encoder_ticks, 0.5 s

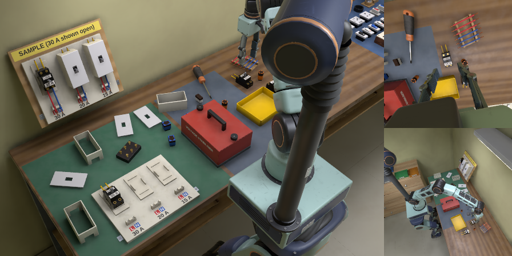R joints 26 47 -12 72 10 62 -45, 537 -333 940, -1 0 -100, 10 -99 0, 59. Torso joints 365. Base. Camera -394 689 1920, 55 -44 -71, -62 -79 1
2343,2587,1908,2871,2162,2749,1536,59,365,0,0,2048

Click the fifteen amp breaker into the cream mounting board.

2344,2607,1912,2879,2164,2720,1536,59,365,0,0,2048
